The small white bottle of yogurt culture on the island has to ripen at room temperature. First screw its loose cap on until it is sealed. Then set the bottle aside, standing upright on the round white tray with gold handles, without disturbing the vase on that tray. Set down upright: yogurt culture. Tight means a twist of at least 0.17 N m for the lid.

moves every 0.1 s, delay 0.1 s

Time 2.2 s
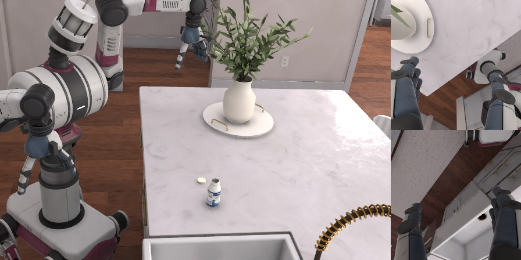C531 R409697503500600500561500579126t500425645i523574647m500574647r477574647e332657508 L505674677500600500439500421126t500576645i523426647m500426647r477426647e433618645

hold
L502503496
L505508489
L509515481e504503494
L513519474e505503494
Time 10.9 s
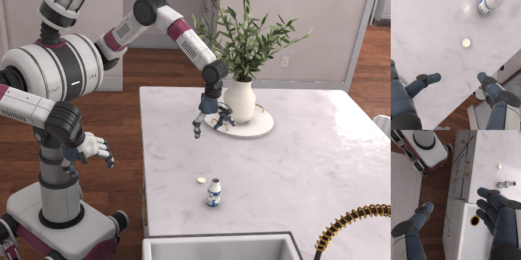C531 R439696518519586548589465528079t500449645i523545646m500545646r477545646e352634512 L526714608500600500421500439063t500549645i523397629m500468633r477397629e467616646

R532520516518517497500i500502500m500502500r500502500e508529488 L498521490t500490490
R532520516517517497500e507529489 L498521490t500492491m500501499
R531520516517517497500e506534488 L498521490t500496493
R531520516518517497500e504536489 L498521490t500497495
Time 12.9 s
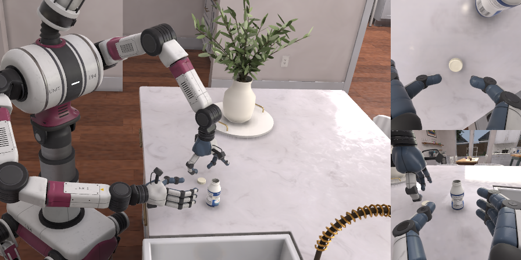C531 R509739553590511542543497410078t500452645i523547646m500547646r477547646e379716517 L523749595500600500421500439047t500533629i523397629m500468630r477397629e476638631

hold
R502501501
hold
hold
R506504503t500505500i500495500m500495500r500495500 L501509500
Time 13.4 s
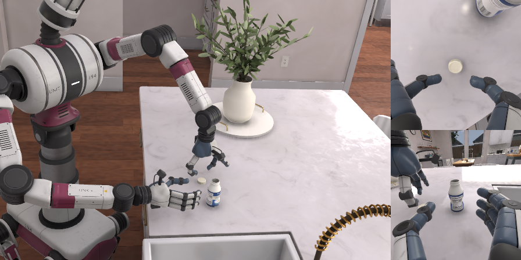C531 R512740555592509539539500408078t500452645i523547646m500547646r477547646e381721521 L523750595500600500421500439047t500533629i523397629m500468630r477397629e476639631

R513509506 L502518500
R520515509i500495500m500495500r500495500 L502522500
R524517510i500495500m500495500r500495500e522514526 L502521500
R525515512t500504500e525512528 L501517499
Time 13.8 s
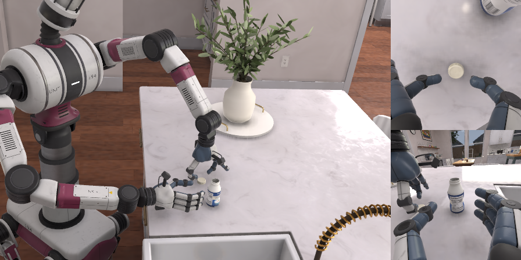C531 R518744557592509539539500408069t500456645i523542646m500542646r477542646e388725529 L524757595500600500421500439047t500533629i523397629m500468630r477397629e478645629

R526512512t500500499i500499500m500499500r500499500e526505527 L501513500500500499500
R524508510t500508499i500496500m500496500r500496500 L500507500
R520506509t500502500i500499500m500499500r500499500
R516504506t500507500i500496500m500496500r500496500
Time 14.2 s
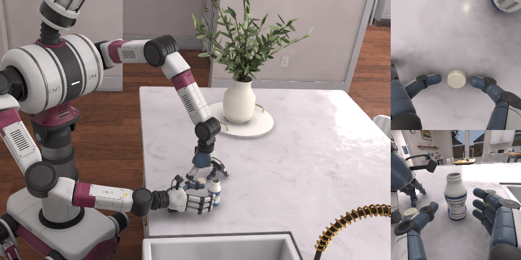C531 R527749562591509539540500408064t500458645i523539647m500539647r477539647e396726537 L524761595500600500421500439047t500533629i523397629m500469630r477397629e479647628

R512503504t500499500i500501500m500501500r500501500e512501515
R506501503
R502501501 Lm500500501
hold
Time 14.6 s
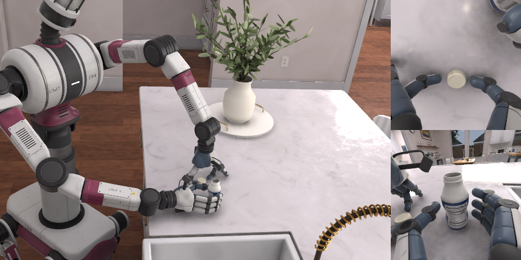C531 R532750564592509539539500408060t500461645i523538647m500538647r477538647e401726543 L524761595500600500421500439047t500533629i523397629m500468630r477397629e479647628

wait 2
Rt500505500i500495500m500495500r500495500 Lt500496500m500505500
hold
Rt500505500i500495500m500495500r500495500 Lt500496500m500505500
Rt500505500i500495500m500495500r500495500 Lt500494500m500505500
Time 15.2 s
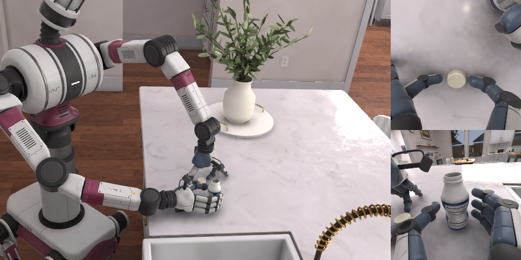C531 R532750564592509539539500408055t500463645i523535647m500535647r477535647e402726543 L524761595501600500421501439041t500530629i523397629m500472630r477397629e479647628

Rt500505500i500495500m500495500r500495500 Lm500505500
Rt500505500i500495500m500495500r500495500 Lm500505500
Rt500505500i500495500m500495500r500495500 Lt500497500m500505500
Rt500505500i500495500m500495500r500495500 Lt500497500m500505500
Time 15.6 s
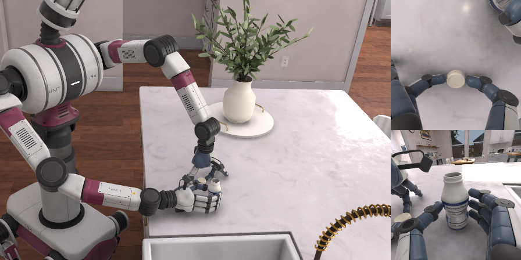C531 R532750564592509539539500408046t500467645i523530647m500530647r477530647e402726543 L524761595500600500421500439032t500526629i523397629m500476630r477397629e479647628

Rt500505500i500495500m500495500r500495500 Lt500501499i500501501m500502499r500501501
Rt500505500i500495500m500495500r500495500 Lt500499498i500506505m500505497r500506505
Rt500499500i500500499m500495500r500500499 Lt500498498
Rt500502499i500499499m500499499r500499499 Lt500496499i500506505m500506498r500506505
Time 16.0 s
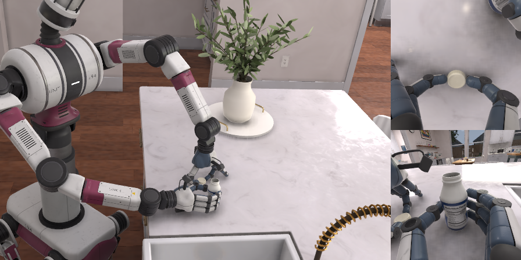C531 R532750564592509539539500408037t500470645i523527647m500525647r477526647e402726543 L524762595500600500421500439030t500526628i523400631m500479630r477400631e479647628

Rt500506498i500497499m500499499r500497499 Li500506505r500506505
Rt500509498m500499499 Lt500496499i500506505r500506505
Rm500498500 L500497500499498501500t500496499i500506505m500506498r500506505
Rt500507499i500496500m500497500 L500490501499495501500i500506505r500506505
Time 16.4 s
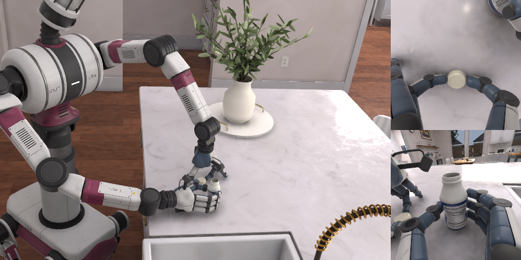C531 R532750564592509539539500408037t500471645i523527646m500525646r477526646e402726543 L524761595501600501421501439029t500526628i523403634m500479630r477403634e478647628

Rr500496500 L501482503500491501500i500507505r500507505
L502474504500488500500
R500497503 L502467504500484500500
R499492510 L502461506500481500500i500503502r500503502
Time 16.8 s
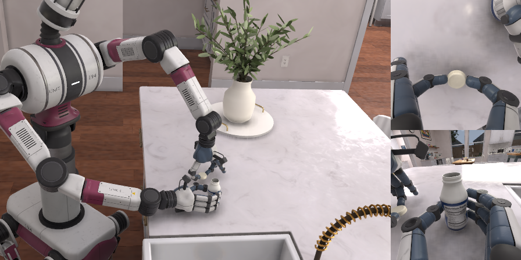C531 R532750564592509539539500408036t500471645i523527647m500525647r477526647e401726543 L525753596501600500430500428029t500526629i523410640m500479630r477410639e475639630

R499487518 L502458507500479500500
R499484526 L503457508500476500500
R499487534 L504463510500473501500
R499493541 L506473513500470501500
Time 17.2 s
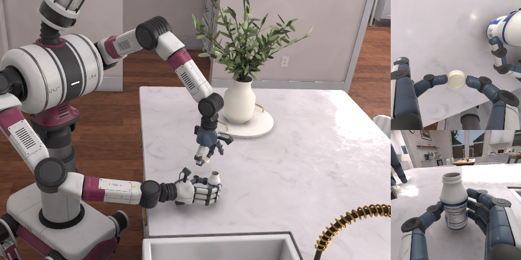C531 R532745572592509539539500408036t500471645i523527647m500525647r477526647e401725541 L526735599501600500458500409029t500526629i523413641m500479630r477413641e469629632

R498498546500499500500 L506481515501469501500
R498500548 L506484516501468500500
R498500547 L506485515500469500500
R498500544 L506485514500470500500
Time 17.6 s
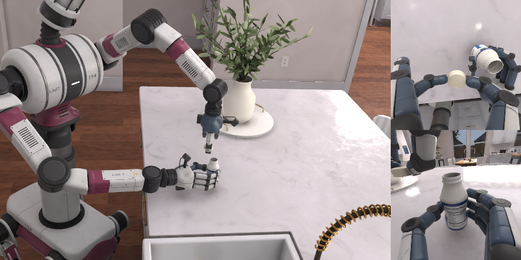C531 R531744589591509540540500408036t500471645i523527647m500525647r477526647e402726545 L528728605500600500496500400029t500526629i523413641m500479630r477413641e466627631

R499502540 L506488513500473500500
R499507534 L505492512501476500500
R499510527 L504498511501479501500
R499512521 L503505511500482500500
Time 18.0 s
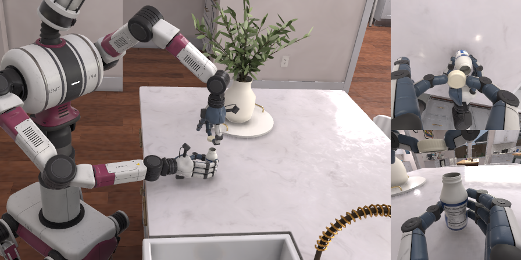C531 R531746607591509540540500408036t500471645i523527647m500525647r477526647e405730554 L531722611500600500540500408029t500526629i523413641m500479630r477413641e464625631

R499512515 L503510509500485500500
R499510511 L502511508500489500500
R500505506 L502509505501493500500
R500503502
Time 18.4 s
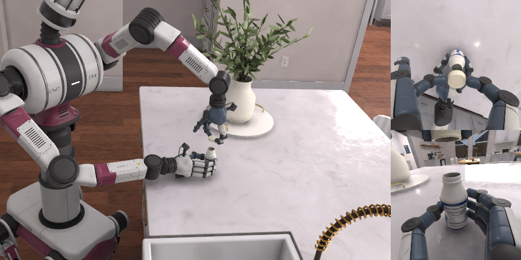C531 R530750613591509540540500408036t500471645i523527647m500525647r477526647e404734559 L532726614500600500556500417029t500526629i523413641m500479630r477413641e465627630

L500501500500499500500
hold
hold
L500507499
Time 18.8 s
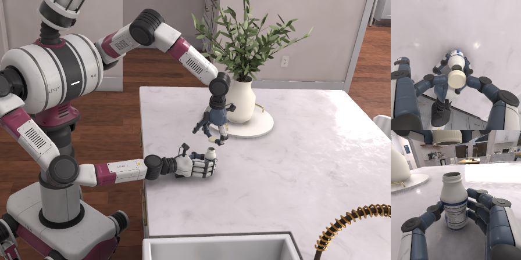C531 R530750613591509540540500408036t500471645i523527647m500525647r477526647e404734560 L532727615500600500559500419029t500526629i523413641m500479630r477413641e466627630

L499513498
R500501500 L499516499
L499515499
L499514500
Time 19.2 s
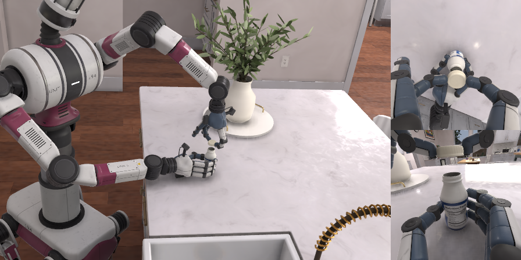C531 R530750613591509540540500408036t500471645i523527647m500525647r477526647e404734560 L532731614500600500559500419029t500526629i523413641m500479630r477413641e467629629

L499512500
L500509500
L500506500
L500503500
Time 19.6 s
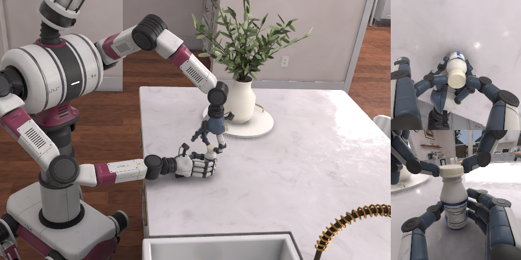C531 R530750613591509540540500408036t500471645i523527647m500525647r477526647e404734560 L531736614500600500559501419029t500526629i523413641m500479630r477413641e469632628

hold
hold
L500501500500511500500t500494498i500499499m500510497r500499499
L501501500500531500500t500491497m500513495
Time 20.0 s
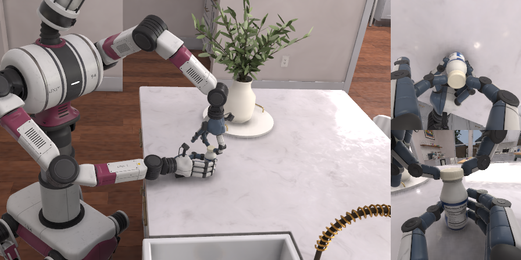C531 R530750613591509540540500408036t500471645i523527647m500525647r477526647e404734560 L531737614500600500554500416028t500525629i523413641m500479630r477413641e469632629

L501501500500546500500i500500499r500501500
L501502500500551500500i500503501m500513494r500503502
L501501500500552500500i500505503r500504502
L501501500500552500500i500507503r500504502
